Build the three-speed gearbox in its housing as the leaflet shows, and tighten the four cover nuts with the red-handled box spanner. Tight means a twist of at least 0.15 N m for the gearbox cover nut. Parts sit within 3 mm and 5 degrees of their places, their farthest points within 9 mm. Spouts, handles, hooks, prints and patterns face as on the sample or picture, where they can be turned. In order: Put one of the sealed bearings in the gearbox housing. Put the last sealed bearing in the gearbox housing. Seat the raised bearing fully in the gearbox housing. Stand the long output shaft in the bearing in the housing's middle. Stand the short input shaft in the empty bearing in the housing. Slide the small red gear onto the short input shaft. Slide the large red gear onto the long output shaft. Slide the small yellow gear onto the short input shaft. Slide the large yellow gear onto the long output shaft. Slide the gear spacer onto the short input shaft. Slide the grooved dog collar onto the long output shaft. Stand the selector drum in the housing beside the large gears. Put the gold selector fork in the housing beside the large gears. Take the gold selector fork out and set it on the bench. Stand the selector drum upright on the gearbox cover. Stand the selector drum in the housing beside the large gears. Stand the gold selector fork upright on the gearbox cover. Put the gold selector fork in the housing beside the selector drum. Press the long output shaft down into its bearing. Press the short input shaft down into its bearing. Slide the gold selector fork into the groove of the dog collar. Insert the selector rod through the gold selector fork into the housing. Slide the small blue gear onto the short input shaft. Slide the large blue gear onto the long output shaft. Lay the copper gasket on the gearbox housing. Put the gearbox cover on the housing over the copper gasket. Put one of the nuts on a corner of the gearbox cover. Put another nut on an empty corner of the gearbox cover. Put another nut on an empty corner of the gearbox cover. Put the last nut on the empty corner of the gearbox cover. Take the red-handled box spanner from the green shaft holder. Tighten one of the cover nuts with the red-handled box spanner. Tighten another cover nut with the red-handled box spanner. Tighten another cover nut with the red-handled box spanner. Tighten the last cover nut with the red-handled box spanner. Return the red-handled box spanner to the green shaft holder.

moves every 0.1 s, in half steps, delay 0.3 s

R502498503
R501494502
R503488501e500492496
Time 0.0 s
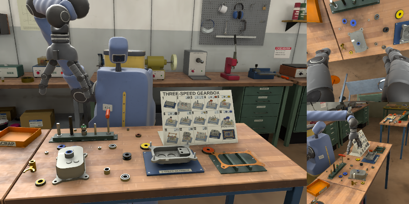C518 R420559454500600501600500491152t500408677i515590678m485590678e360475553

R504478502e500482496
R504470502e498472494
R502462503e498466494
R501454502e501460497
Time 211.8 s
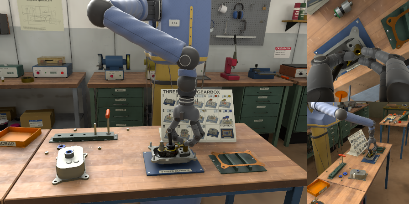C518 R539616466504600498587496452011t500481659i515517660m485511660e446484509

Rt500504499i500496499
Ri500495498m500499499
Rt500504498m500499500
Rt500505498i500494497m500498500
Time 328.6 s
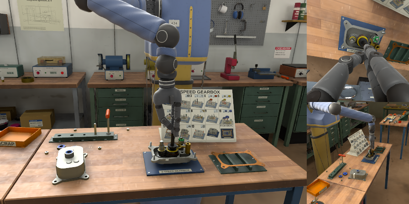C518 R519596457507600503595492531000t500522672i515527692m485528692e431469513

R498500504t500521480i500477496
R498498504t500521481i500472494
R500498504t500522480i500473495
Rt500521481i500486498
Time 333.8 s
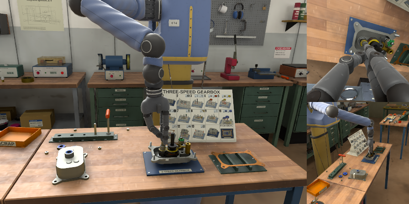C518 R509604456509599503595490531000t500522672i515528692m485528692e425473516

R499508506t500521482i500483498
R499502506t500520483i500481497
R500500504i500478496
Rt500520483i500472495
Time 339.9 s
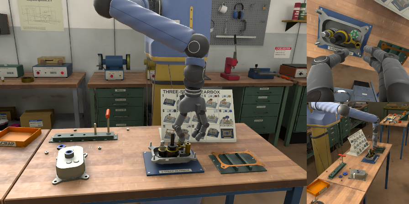C518 R543604461503600507593495537038t500465677i515525678m485526679e454474506

R502502503
R502500503i500501500m500501500
hold
R501498502
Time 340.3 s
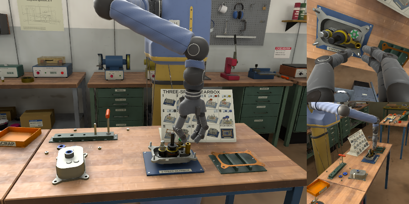C518 R543606461503600507593494537026t500473677i515522678m485522678e454476506

R501498502
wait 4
R500502507
R500506512501498502500
R499508510
R500510507
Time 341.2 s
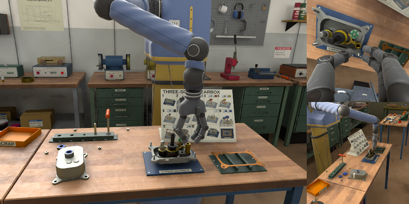C518 R543607460503600506593494537025t500475677i515523678m485523678e454476506

R500514504e506510498
R500518504e507508500
R502516503e507512500
R503512501
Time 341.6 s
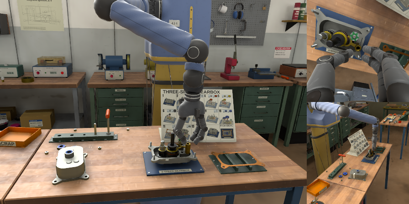C518 R542609462503600507593495538025t500475677i515523678m485523678e454478506

R503516505
R502508503
R502504503
hold
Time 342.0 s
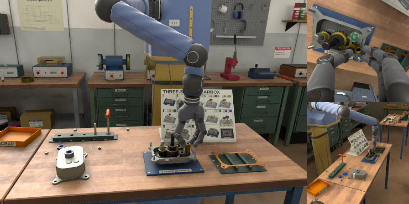C518 R542613462503600507593495538025t500475677i515523678m485523678e455479506

hold
hold
hold
R501498502
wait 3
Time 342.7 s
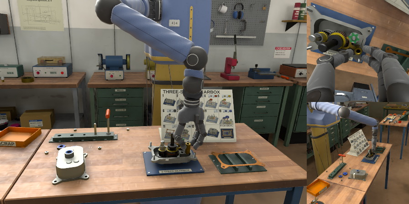C518 R542615462503600507592495538025t500475677i515523678m485523678e455480506

Rt500506500i500495500m500495500
hold
Rt500506500i500495500m500495500
Rt500506500i500495500m500495500
Rt500501500i500499500m500495500
Ri500500499m500495500
Rm500495500
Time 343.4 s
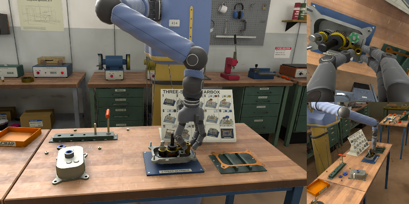C518 R542615462503600507593495538016t500480677i515519678m485518678e455480506

Rt500500499m500495500
Rm500495500
Rt500504498i500498499m500498499
Rt500509497i500494498m500496497
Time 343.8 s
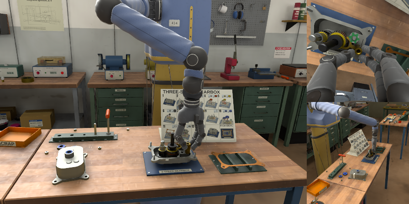C518 R542615462503600507593495538013t500481677i515520678m485513678e455480506

Rt500514495i500490497m500493496
Rt500513495i500489496m500493497
Ri500488496
Rt500510496i500486495
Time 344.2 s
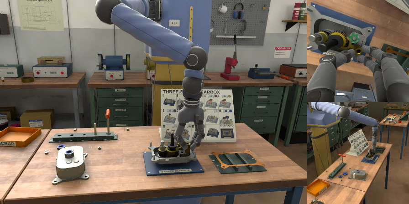C518 R542615462503600507593495538009t500482676i515520678m485508677e455480506

hold
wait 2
R501496502499498498500
R498494501
R497494499501498497500
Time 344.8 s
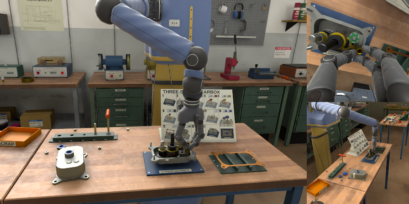C518 R542615462503600507592495538003t500485675i515521678m485502674e455480506

R496494498502496496500
R496496498501494494500
R496496498501496494500
R497498499
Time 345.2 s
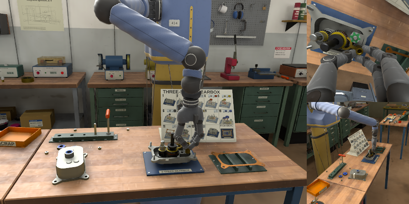C518 R542615462504600507592493539003t500485675i515521678m485502674e454480506

R500498500500498500500
R503496501500498500500
hold
hold
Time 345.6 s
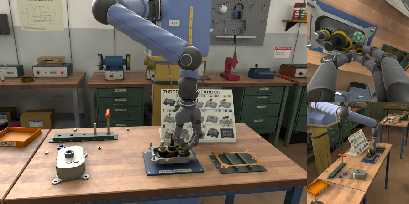C518 R541615461507599508590490542003t500485675i515521678m485501674e451481507

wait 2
R499496503
Rt500509497i500485495
R499496503
R499496503
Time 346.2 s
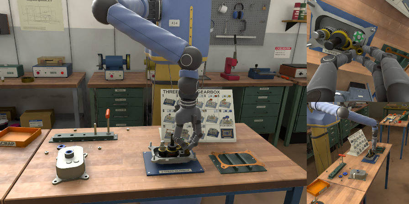C518 R541615461507599508590490542003t500485675i515521678m485501674e452481507

R498496501
R498496501
R499496503
R499496503
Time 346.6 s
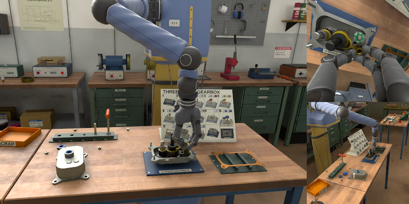C518 R540615461507599508590490542003t500485676i515520678m485501674e451481507

Rt500510496i500484494m500499500
hold
hold
R499496503
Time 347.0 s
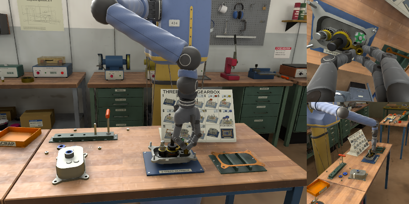C518 R539615461507599508590490542003t500485676i515520678m485501674e451480507

R498496504502500499500
R493496504
R492498503
R492498503
R495496503
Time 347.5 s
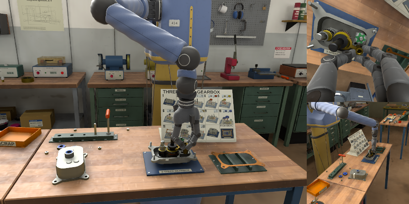C518 R539615461508599509590489542003t500485676i515520678m485501674e450481507

R495496503500498500500
hold
hold
R502496503
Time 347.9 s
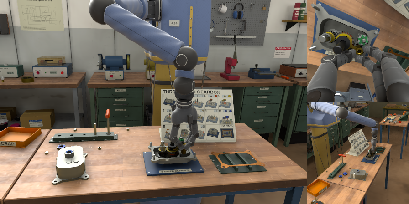C518 R537615461508599509590489542003t500485676i515520678m485501674e448481508

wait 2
R501496502498496501500
hold
R502496503
R500498504501498502500
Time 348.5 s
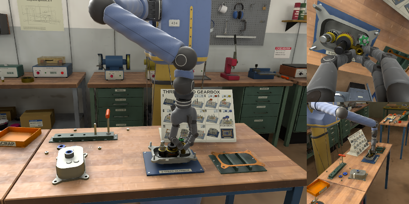C518 R537615461508599509590489543003t500485676i515520678m485501674e448481508

hold
hold
hold
Rt500505498i500491497
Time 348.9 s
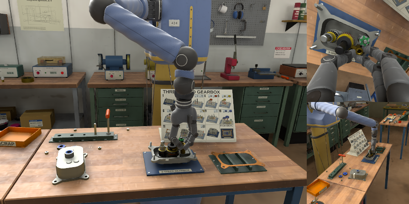C518 R536615461507599509589490545003t500485676i515520678m485501674e449480508

Rt500501500i500499500
Rt500498500i500501500m500502500
Rt500497500i500503500m500503500
Rt500496499i500503499m500505500
Rt500493500i500507500m500514502
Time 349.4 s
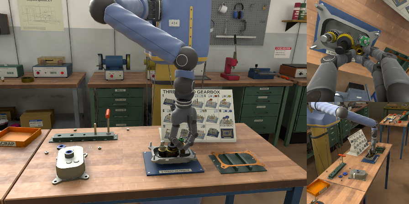C518 R536615461507599509589490545004t500484677i515521679m485501674e449480508

Ri500505500m500517503
Ri500502500m500515503
Ri500497500m500509502
Ri500495500m500505501
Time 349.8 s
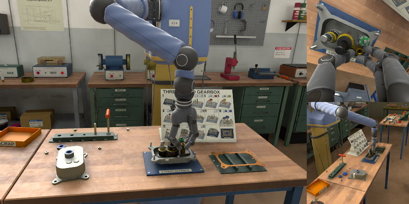C518 R536615461507599509589490545017t500478676i515526678m485510675e449480508

Rt500499500
hold
hold
hold
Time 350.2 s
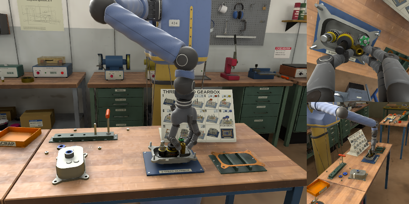C518 R536615461507599509589490545024t500476676i515524678m485522678e449480508

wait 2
R502494503t500499501
R502490503
R501484502
R501480502
R502476503
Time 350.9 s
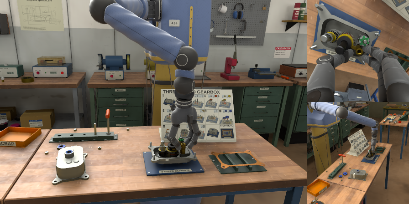C518 R536614461507599509589490545025t500475677i515523678m485522678e449480508

R503472505t500501499
R502474503
R503480501
R503488501
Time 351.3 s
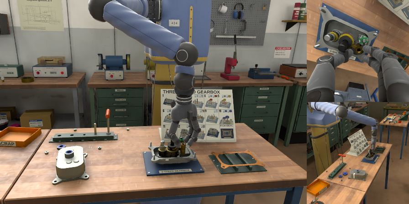C518 R536610461507599509589490545025t500475677i515523678m485522678e448478508

hold
hold
hold
hold
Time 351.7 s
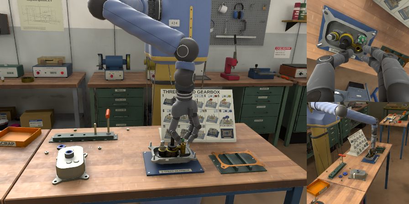C518 R536607461507599509589490545024t500476676i515523678m485522678e447476508

hold
R492474491500510500500t500501500i500498499e493486504
R477450479500522500500t500504499i500496499m500497500
R443444463498538501500t500501500i500498500m500499500
R410458456498552501500t500504499i500496499m500497499
R384464461500564500500t500500501i500499500m500499500e412500530
R377476479500568500500t500504499i500497499m500497499e405506540
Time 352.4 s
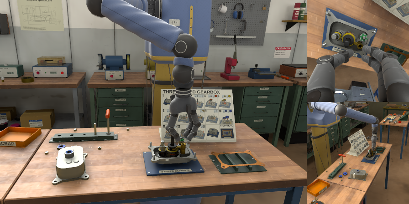C518 R534602459507599509592490538022t500477676i515522678m485522678e445473509

R376486499500572500500t500500501i500500501m500500501e395514551
R377490515500574500500t500499501i500501501e392514561
R376496533501574502500t500498501e391518568
R382498543501572502500i500501500e398516571
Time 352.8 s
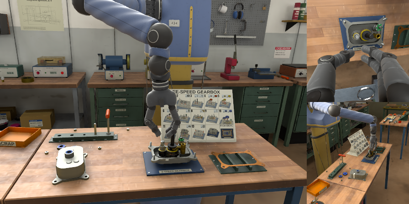C518 R511595451510599505599490495018t500479676i515519677m485520677e426472516

R384504553501568502500e401514576
R387502561500560500500e403514579
R392504572500548500500e408510583
R397510581501534502500
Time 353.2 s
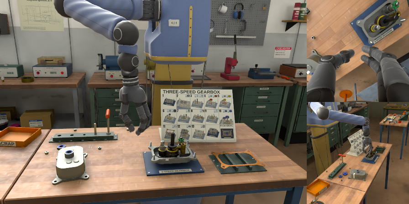C518 R484595456511599499582491443019t500479677i515520678m485520678e402474530

R404508584501518502500
R410512589
R415516598
R422516600e435504599
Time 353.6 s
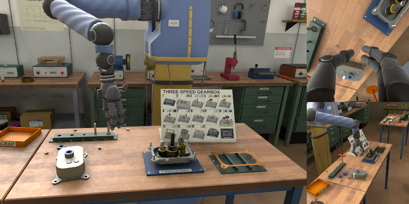C518 R460596470509599495555491417019t500478677i515520678m485520678e381476550

R430520605e441502600
R438524607e445502602
R451530598e458506586
R467532581
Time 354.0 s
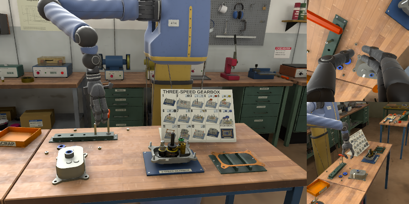C518 R441600490509599495553491416019t500478677i515520678m485520678e365477571

R484528546
R496520517
hold
R503500501
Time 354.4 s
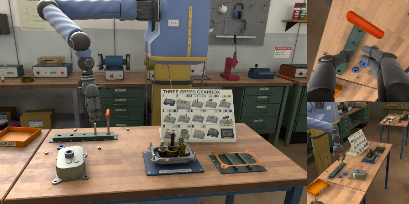C518 R429606511509599495553491416019t500478677i515520678m485520678e356478589

hold
hold
hold
hold
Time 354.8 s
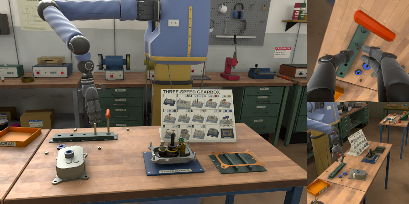C518 R429609512509600496553492416019t500478677i515520678m485520678e356479591

hold
hold
hold
R503496501
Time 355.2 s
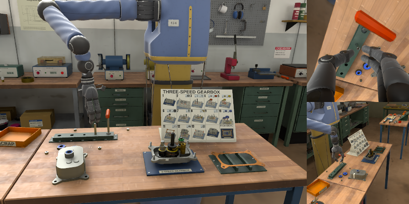C518 R428609513509600496553492416019t500478677i515520678m485520678e356479591

hold
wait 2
R504506502
R506514501
R504516502
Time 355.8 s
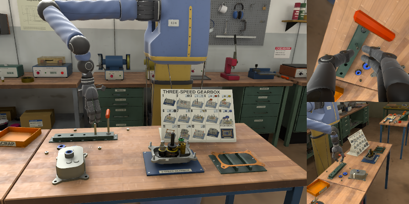C518 R429609512509600496553492416019t500478677i515520678m485520678e356479590

R502514503
R502514503
R501514502
R501510502
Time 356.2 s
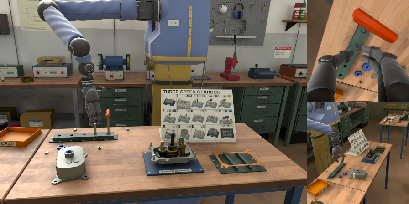C518 R429612512509600496553492416019t500478677i515520678m485520678e356480589

R501506502
hold
hold
hold
